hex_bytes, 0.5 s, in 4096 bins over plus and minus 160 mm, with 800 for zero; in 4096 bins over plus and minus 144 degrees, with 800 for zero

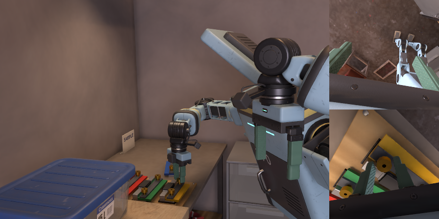R 44 528 1324, 0 100 0, 53 1 -85, 33. L 212 226 633, 1 100 -1, -21 1 98, 110. Base. Camera 589, -1 17 98, 100 3 0

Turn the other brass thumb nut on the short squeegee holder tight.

7FE80180D7FE80075AD7B800800800800800800000800800800
